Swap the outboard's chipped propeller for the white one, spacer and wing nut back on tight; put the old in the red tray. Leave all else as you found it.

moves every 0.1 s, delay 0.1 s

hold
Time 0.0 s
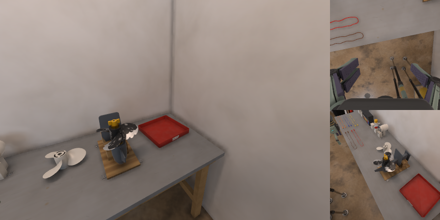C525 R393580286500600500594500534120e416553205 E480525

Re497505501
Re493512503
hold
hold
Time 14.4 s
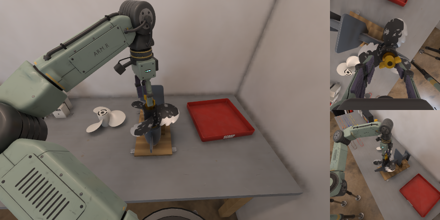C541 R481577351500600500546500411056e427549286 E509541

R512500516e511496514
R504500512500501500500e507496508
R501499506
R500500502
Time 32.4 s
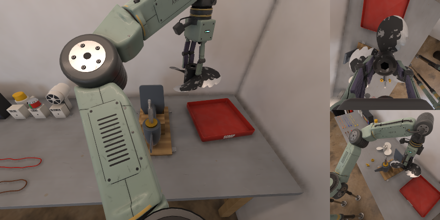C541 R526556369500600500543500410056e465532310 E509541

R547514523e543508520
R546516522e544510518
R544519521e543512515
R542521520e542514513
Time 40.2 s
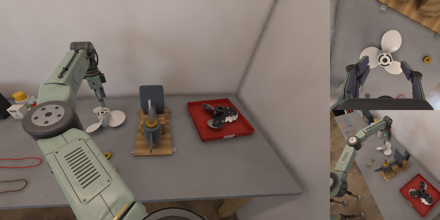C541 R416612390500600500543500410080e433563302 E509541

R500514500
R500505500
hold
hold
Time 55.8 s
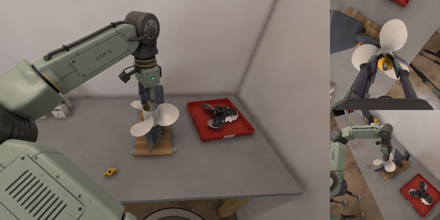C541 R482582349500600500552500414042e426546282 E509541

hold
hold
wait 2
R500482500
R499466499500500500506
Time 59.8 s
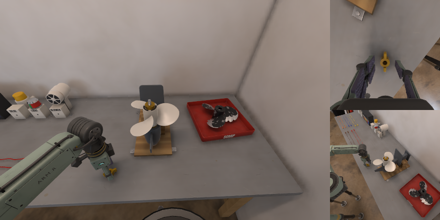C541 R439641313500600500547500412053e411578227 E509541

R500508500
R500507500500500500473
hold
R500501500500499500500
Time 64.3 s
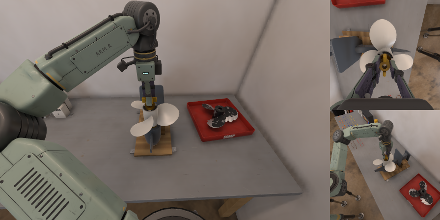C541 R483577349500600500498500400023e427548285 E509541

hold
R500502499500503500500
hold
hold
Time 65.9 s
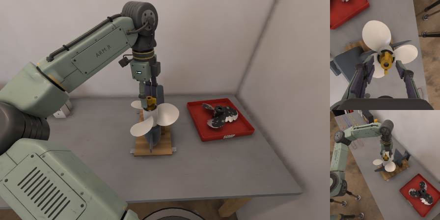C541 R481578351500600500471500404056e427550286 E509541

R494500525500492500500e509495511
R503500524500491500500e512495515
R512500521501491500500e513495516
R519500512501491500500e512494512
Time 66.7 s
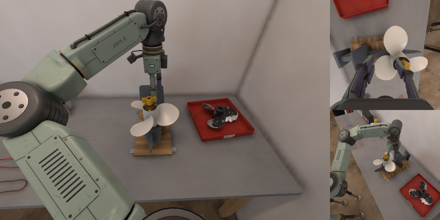C541 R488577360500600500496500400056e434546294 E509541

R492500475500491500500e487496479
R481500480500491500500e486498477
R474500489499491500500e487501479
R472501500499491500500e492502487
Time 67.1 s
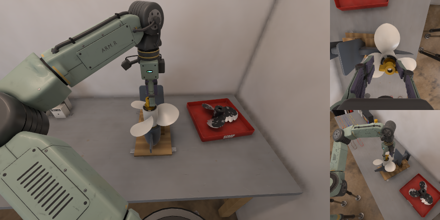C541 R483578351500600501510501400056e429545287 E509541

R474500511499491500500e497501495
R482500519500491500500e503499505
R493500524500492500500e508498513
R504501523500492501500e512496517
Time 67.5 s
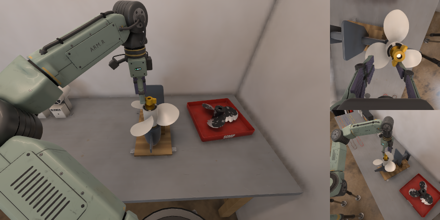C541 R475578357501600500523500403057e427546284 E509541

R513501519500491501500e513495516
R520500509501491500500e511494511
R523500498501491500500e507494505
R520500486500491500500e501494496
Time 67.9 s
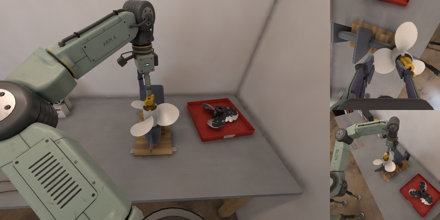C541 R480578362500600500535500407056e432544290 E509541

R513500478500491500500e495494488
R501500474500491500500e490495480
R491500474500491500500
R479500480500491500500
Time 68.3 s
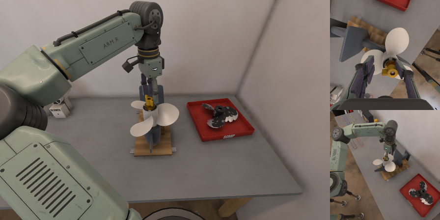C541 R484578353500600500548500412056e431541286 E509541

R474500490499491499500
R473500501499491499500
R476500511499491500500e499499497
R484500519500491501500e505496506
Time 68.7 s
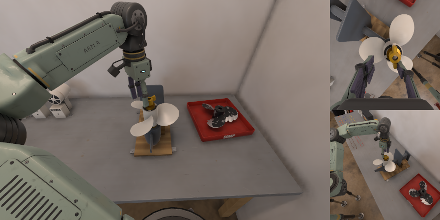C541 R474578351501600500559499420057e426542278 E509541

R494500523500491501500e509496514
R506501521500491500500e511496517
R516501516500491500500
R522500506501492500500
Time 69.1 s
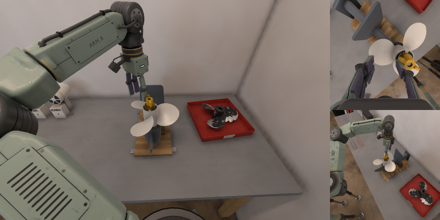C541 R473578359501600499570499429056e429541283 E509541

R524500495501492500500e504500506
R519500484500491500500e497505500
R512501476500490500500e492505492
R500500473500491500500e489500481
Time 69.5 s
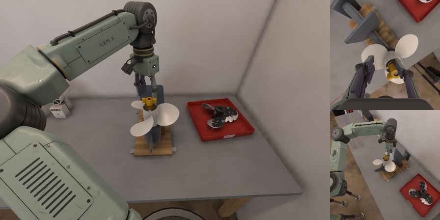C541 R481578356500600500579500438056e431541286 E509541

R489500473500491500500e486505479
R479500481499491500500e486508481
R474501490499491500500
R474500501499491500500
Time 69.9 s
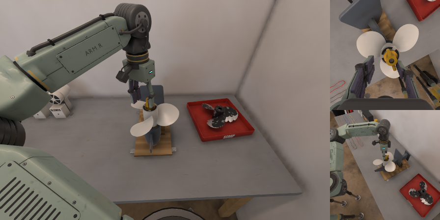C541 R476578347500600500586500450056e426543278 E509541

R478500511499492500500
R486500520500491501500e503505512
R497501523500491501500e507503518
R509501520500491500500e510497518
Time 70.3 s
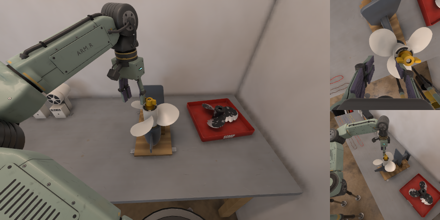C541 R469578352500600500592500462056e424545277 E509541

R518500514500491500500
R523500504501491500500
R524500493501491500500
R520501482500491500500
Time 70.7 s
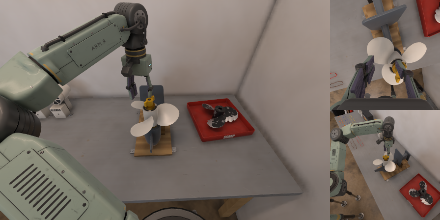C541 R476579356500600500597500474056e428543284 E509541

R513500475500491500500e494500488
R501500471499492500500e489508486
R491500476500492500500e487510484
R489500484499494500500e490505485
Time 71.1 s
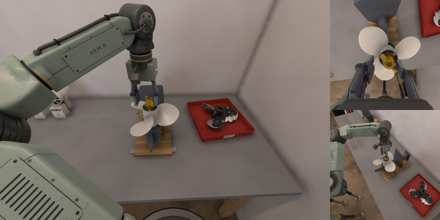C541 R479578347500600500599500487056e426543280 E509541

R490500490499496500500
R494500495
hold
hold
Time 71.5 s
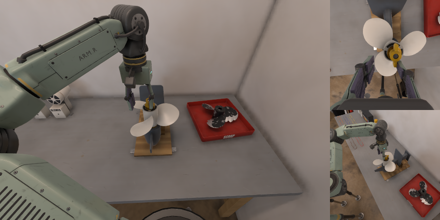C541 R476579343500600500600500492056e423545275 E509541

hold
hold
hold
R499501500
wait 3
R507501507
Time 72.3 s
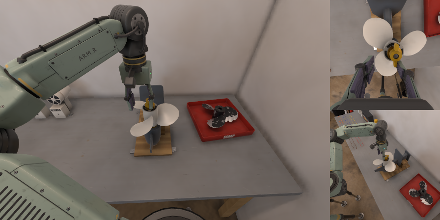C541 R476579343500600500600500492057e423545275 E509541

R514501513500500500488
R517501514
R514501511501500500461
R507500506
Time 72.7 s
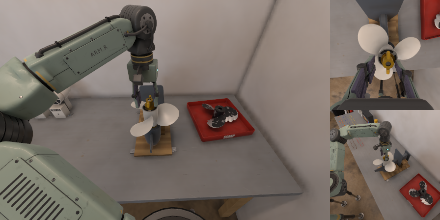C541 R481579348500600500600500492048e426544280 E509541

R502500502500500500500
hold
hold
hold
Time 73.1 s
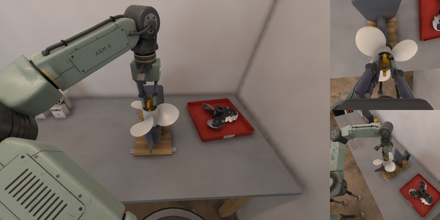C541 R483579349500600500600500492024e427544282 E509541

hold
hold
R499500500500504500490
R499500500500522500500e498507503
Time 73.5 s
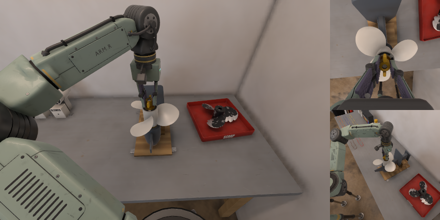C541 R483579349500600500600500492023e427544282 E509541

R499500500500541500500
R499500500500552500500e497517509
R499500500500554500500e499507503
R499500500500554500500e500498498
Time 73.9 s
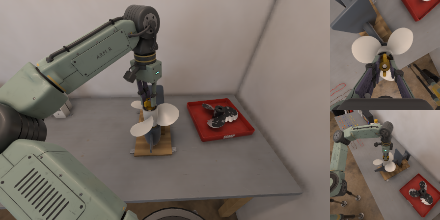C541 R483579348500600500577500436023e426549285 E509541

R499500500500552500500e499499498
R499500500500545500500e499503501
R499500500500534500500e500497497
R500500500500525500500
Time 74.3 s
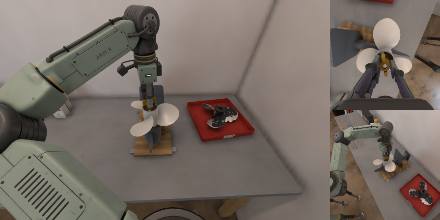C541 R482579349500600500519500402024e426549285 E509541

R500500499501517500500e499500499
R500500499500510500500
hold
hold
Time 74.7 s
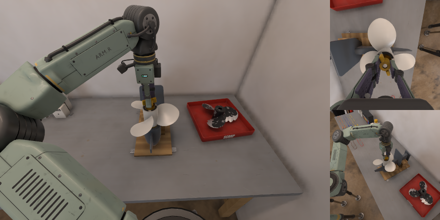C541 R482580349500600500501500400023e426549284 E509541

R501500499500504500520
hold
hold
hold
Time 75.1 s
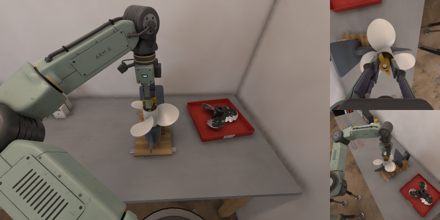C541 R482579349500600500499500400034e426549285 E509541

hold
hold
R500498500500500500540
R500487500500500500540
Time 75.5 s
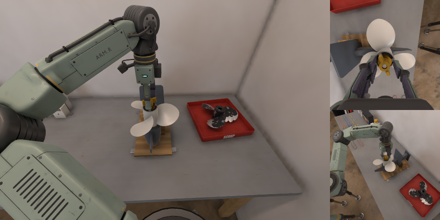C541 R482579348500600500498500400044e426549285 E509541

R500474500500500500540
R500461500500500500540e511480501
R500456500500500500540e514476500
R500461500500500500540e513479501
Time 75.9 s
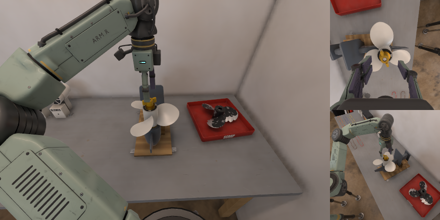C541 R482567348500600500498500400072e429544285 E509541

R500474500500500500540
R500486500500499500535
hold
hold
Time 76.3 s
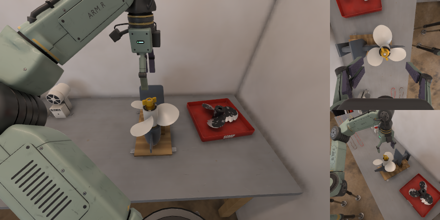C541 R482557348500600500499500400107e433538286 E509541

hold
hold
hold
hold
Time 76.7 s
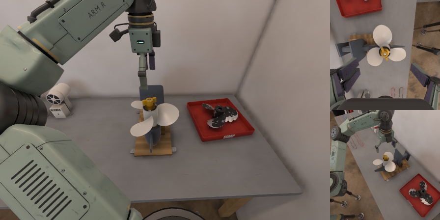C541 R482557348500600500499500400120e433538286 E509541

hold
hold
hold
hold
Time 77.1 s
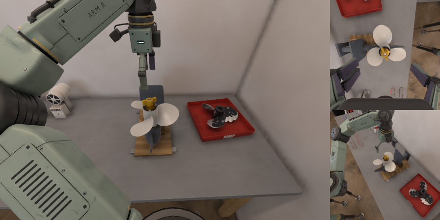C541 R482557348500600500499500400120e433538286 E509541

hold
hold
hold
hold
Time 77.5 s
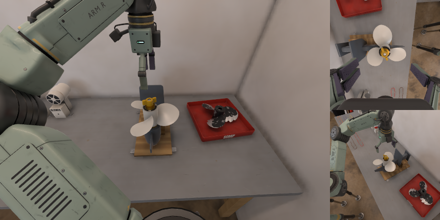C541 R482557348500600500499500400120e433538286 E509541

done
